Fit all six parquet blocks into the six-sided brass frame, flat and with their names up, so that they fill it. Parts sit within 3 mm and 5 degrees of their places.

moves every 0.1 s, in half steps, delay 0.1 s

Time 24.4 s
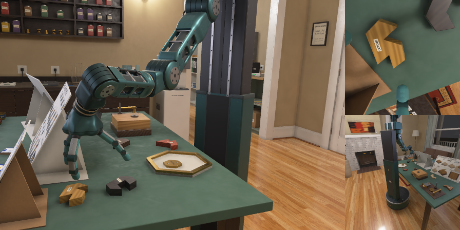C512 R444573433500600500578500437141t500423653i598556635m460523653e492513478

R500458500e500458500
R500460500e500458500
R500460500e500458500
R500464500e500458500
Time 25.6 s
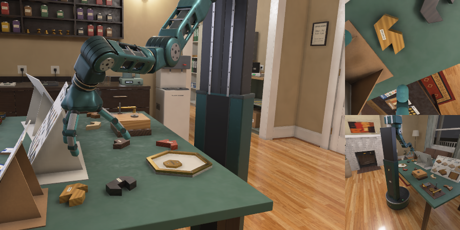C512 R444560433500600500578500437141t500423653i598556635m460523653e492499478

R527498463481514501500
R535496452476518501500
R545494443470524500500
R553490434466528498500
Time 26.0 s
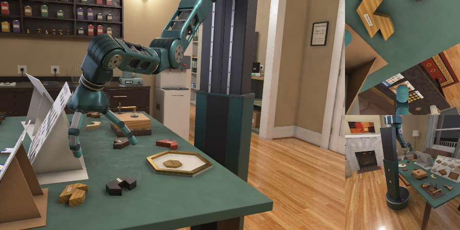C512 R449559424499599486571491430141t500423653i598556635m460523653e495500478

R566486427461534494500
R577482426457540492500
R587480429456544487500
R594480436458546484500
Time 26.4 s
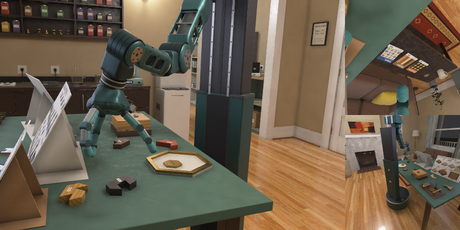C512 R464556409495591459550467420141t500423653i598556635m460523653e501504478

R601484451462548478500
R607490466466552473500
R611498486472554468500
R614508503477554465500
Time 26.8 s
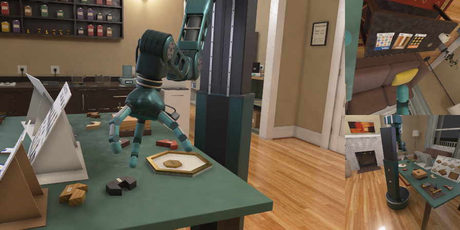C512 R484553399490579440514441420141t500423653i598556635m460523653e510509481

R609518524487552465500
R604526540492550466500
R595534555500546466500
R587538565505542466500
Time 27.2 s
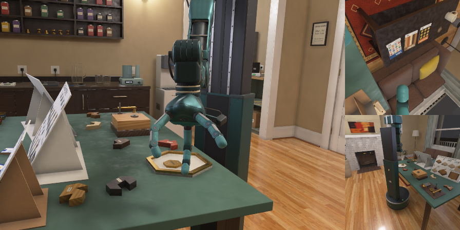C512 R509558406485577438466437430141t500423653i598556635m460523653e520518493

R579538574510538470500
R572540578513536473500
R566540583517534475500
R564538587519532476500
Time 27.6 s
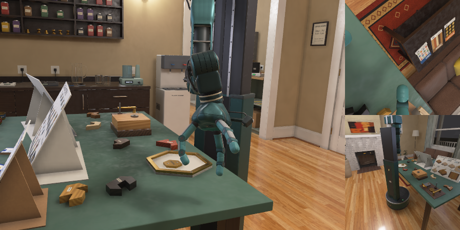C512 R523565420485584447440450437141t500423653i598556635m460523653e524522502

R559534591521530477500
R554532594522530479500
R551530597524528482500
R549526598527526483500
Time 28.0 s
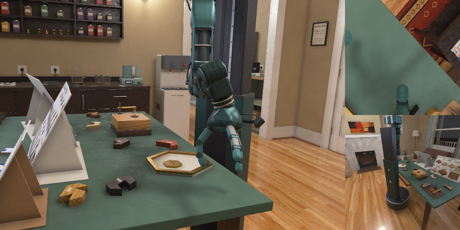C512 R535572439489592464421470447141t500423653i598556635m460523653e526525514

R546522600527526483500
R544520601528526484500
R538514596528522487500
R534510587526518488500
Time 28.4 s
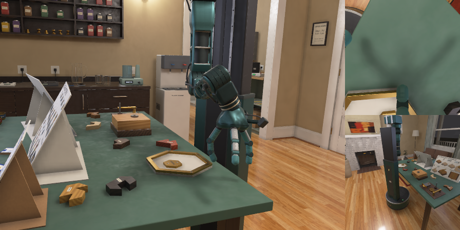C512 R545577463495599486409490459141t500423653i598556635m460523653e526527529

R525506571521514492500
R519504553515512494500
R510502535512508496500
R507500522508504497500
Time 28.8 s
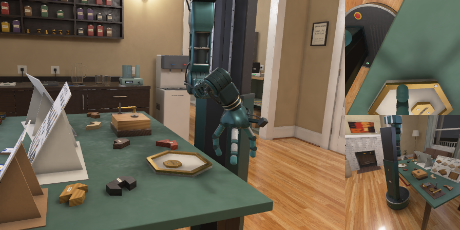C512 R549578475499600498406498467141t500423653i598556635m460523653e525527535

hold
hold
hold
R497506485498498501500t500504500
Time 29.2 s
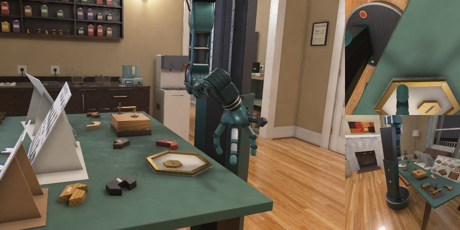C512 R550578477499600500405499467141t500423653i598556635m460523653e525527536

R492510469497494502500
R488512449494490505500t500504500
R484514437492488506500t500504500
R478514422491484509500t500504500
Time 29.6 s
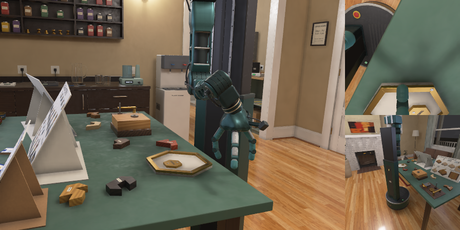C512 R548580469497600497407496463138t500427653i598556635m460523653e525527531

R472514411490480510500t500504500
R470510401488476511500t500504500
R466506399488474511500t500504500
R463500398488472511500t500504499
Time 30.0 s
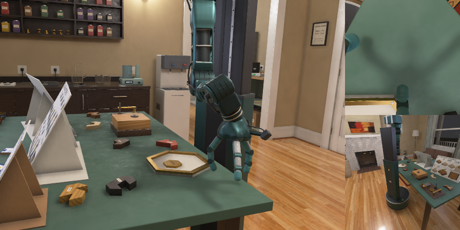C512 R541583448491599488416486448134t500433653i598556635m460523653e527525512

R458494399490470510500t500504499
R454488400491468511500
R451484402491466511500
R447478407493466510500
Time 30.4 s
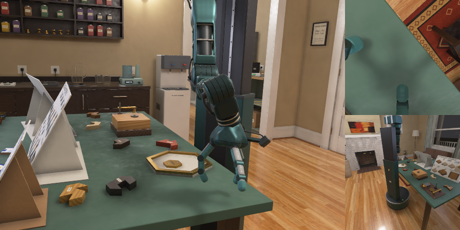C512 R533581430488597480428478434132t500437652i598556635m460523653e526520498

R445474414493464510500
R442472424495464511500t500499500
R439470433497462510500
R436470443497462510500
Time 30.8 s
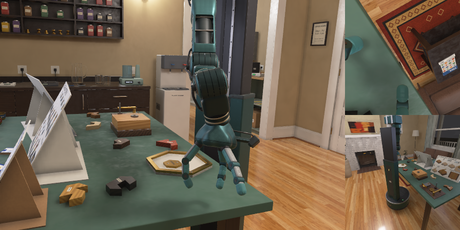C512 R522576412487595473449470419132t500437652i598556635m460523653e524511481

R435472451498462507500
R433474462498462507500
R429476470499462508500
R429482480500462507500
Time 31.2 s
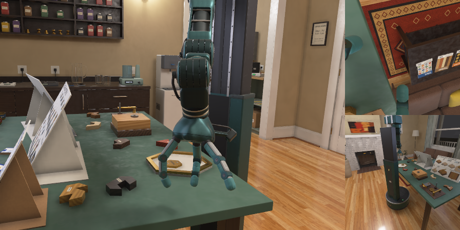C512 R508571403491594469474467409132t500437652i598556635m460523653e518501470

R429484488502462506500
R426490497503462508500
R425494506503462508500
R426498514505462506500
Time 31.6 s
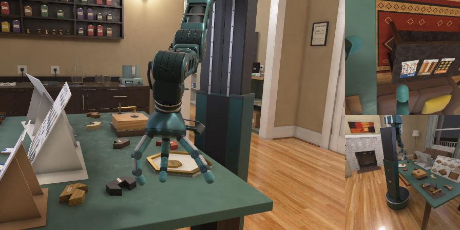C512 R493568401495595468502468405132t500437652i598556635m460523653e512495466

R425502520506464508500
R424506528508464507500
R424510536509464506500
R426512542510464507500
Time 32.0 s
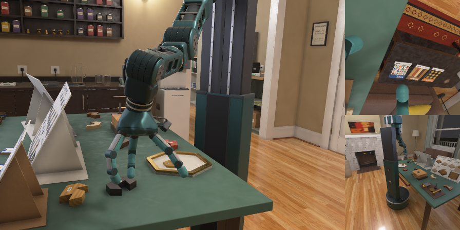C512 R478569406499596471528473408132t500437652i598556635m460523653e505493466

R430516546510464507500
R430518554513464508500
R431516558515464507500
R432518562516466505500
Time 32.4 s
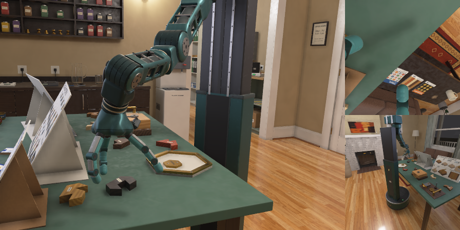C512 R463572416501598479552482416132t500437652i598556635m460523653e499495470

R434518566518466507500
R441516565518470507500
R450514561518474504500
R459510550514480502500
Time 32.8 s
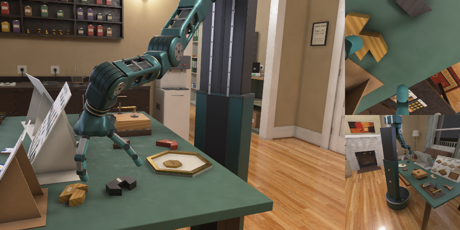C512 R450575429501600492570493429132t500437652i598556635m460523653e494499476

R471508538511484502500
R482504526507490502500
R489502515505494504500
R493500508
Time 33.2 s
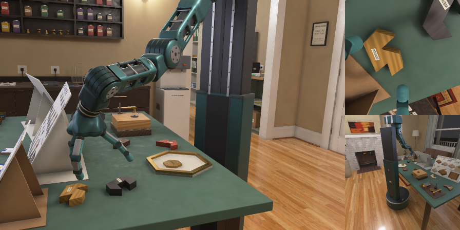C512 R445577437501600499577499436132t500437652i598556635m460523653e492501479

hold
R500500500500500500500
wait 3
Re501512502
Re504524505
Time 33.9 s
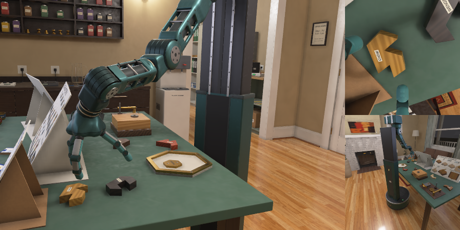C512 R444577437500600500578500437132t500437652i598556635m460523653e492501480

Re505536506
R500498500e505540506
Re504544505
Re502544503
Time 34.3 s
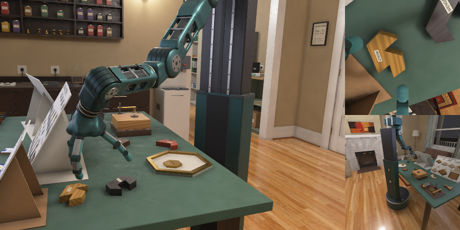C512 R444577437500600500578500437132t500437652i598556635m460523653e493510481

Re502544503
Re501544502
Re500544500
Re499542498
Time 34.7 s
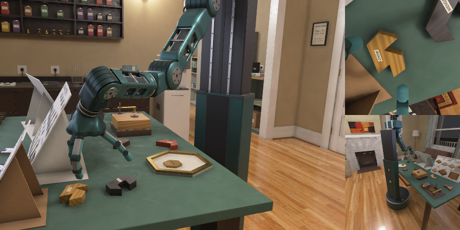C512 R444577437500600500578500437132t500437652i598556635m460523653e494517482

Re498538497
Re498532497
R500500500e498526497
R500502500e498520497
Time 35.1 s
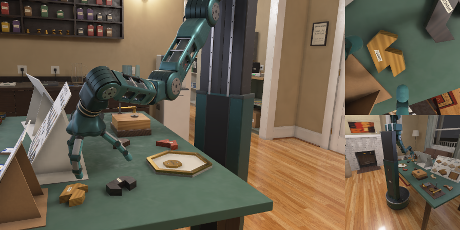C512 R444577437500600500578500437132t500437652i598556635m460523653e494525482

Re499514498
hold
hold
hold
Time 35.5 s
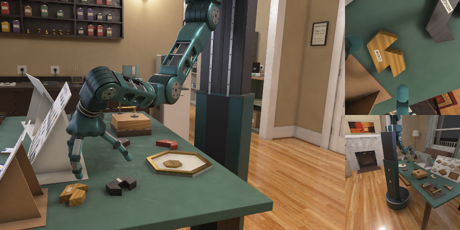C512 R444577437500600500578500437132t500437652i598556635m460523653e493528481

hold
Rt500492501m490506500
hold
Rt500492501
Rt500493500
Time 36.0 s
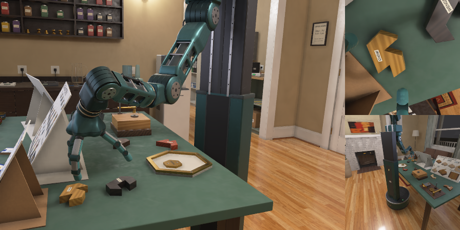C512 R444577437500600500578500437143t500429653i598556635m452528653e493528481

Rt500493500
hold
hold
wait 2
R500514493500498500500
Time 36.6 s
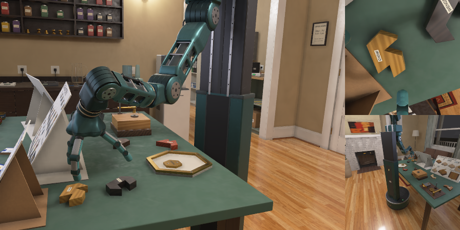C512 R444577437500600500578500437148t500421653i598556635m450529653e493528481

R497530485500496500500
R497544482500496500500
R495550484500496500500
R497546490
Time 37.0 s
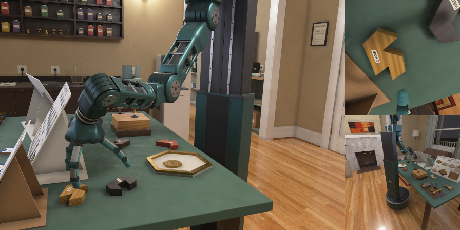C512 R444584435500600500579500439148t500421653i598556635m450529653e493526479

R499538496
R500526500
R501518502
hold
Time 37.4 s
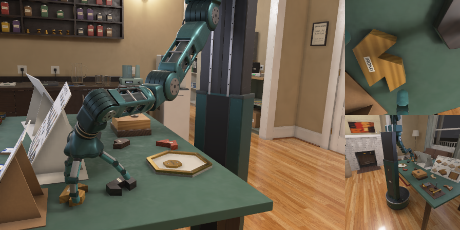C512 R443590434500600500580500440148t500421653i598556635m450529653e492525479

R500504500
hold
hold
Rt500499499m506496500
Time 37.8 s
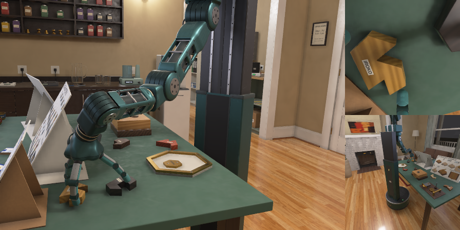C512 R443592434500600500580500440148t500421653i598556635m450529653e492525479

hold
Rt500500499m506496500
Rt500501500m506497500
Rt500502500
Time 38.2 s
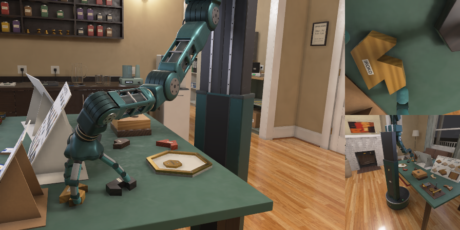C512 R443591434500600500580500440145t500421652i598556635m457525653e492525479

Rt500502500
Rt500502500
Rt500502500
Rt500503500
hold
